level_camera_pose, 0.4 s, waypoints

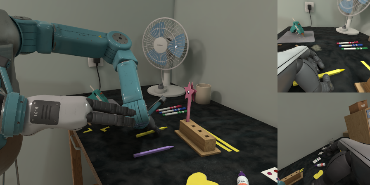R -68 174 433, 47 42 77, 88 -15 -46, 96, tips 15 -12 123, 21 106 124, 4 106 125. L 56 392 834, 58 72 38, 54 0 -84, 10, tips 18 -29 106, 18 -65 108, 6 -43 75. Camera 402, 0 29 96, 100 0 0
R483543358547542577588485454096t500500500i500500500m500500500 L514598459558572538554500416010t500500500i500500500m500500500

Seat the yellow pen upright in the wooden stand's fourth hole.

R483544358 L514601459558572538554500416010m500500501
